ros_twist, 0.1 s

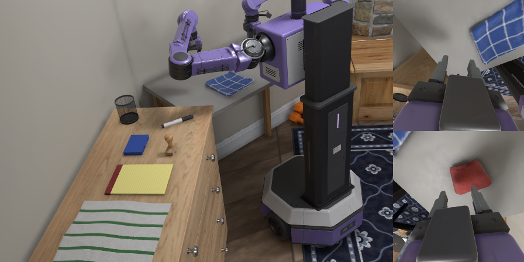R 473 -34 180, 0 0 -100, 99 -17 0, 59. L 422 357 230, 1 0 -100, -57 -82 -1, 49. Base. Camera -1177 1185 1093, 74 -36 -57, -52 -84 -14

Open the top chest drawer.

right_twist: {linear: {x: 0.003, y: 0.003, z: -0.054}, angular: {x: 0.01, y: -0.06, z: 0.01}}
right_gripper: {position: 0.059}
left_twist: {linear: {x: 0.000, y: 0.000, z: 0.000}, angular: {x: 0.00, y: 0.00, z: 0.00}}
left_gripper: {position: 0.049}
cmd_vel: {linear: {x: 0.000, y: 0.000}, angular: {z: 0.00}}
